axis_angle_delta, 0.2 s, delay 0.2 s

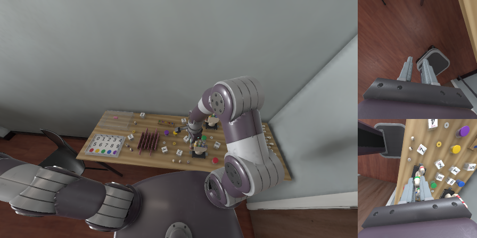R 336 -138 257, 0 1 -100, 98 21 0, 16. L 174 478 120, 0 0 -100, 50 -87 0, 26. Base. Camera 15 -9 898, 60 -9 -79, -15 -99 0

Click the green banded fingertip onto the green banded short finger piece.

right position: 1.0 -6.4 2.3; rotation: -0.04 0.01 -1.00 25.4; gripper: 0.0
left position: 0.0 0.0 0.0; rotation: 0.28 0.96 -0.01 0.2
base: 0.0 0.0 0.0
